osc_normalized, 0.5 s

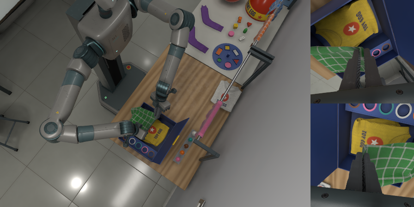R 545 -376 258, 24 26 -94, -97 1 -24, 2. L 547 -251 259, 11 -40 -91, 92 -30 24, 9. Base. Camera 709 -545 1586, -15 26 -95, 84 55 1

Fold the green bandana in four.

[0.284, -0.001, -0.187, -0.003, -0.121, 0.009, 0.96, 0.289, -0.001, -0.187, 0.036, -0.136, 0.019, 0.93, 0.000, 0.000, 0.000]
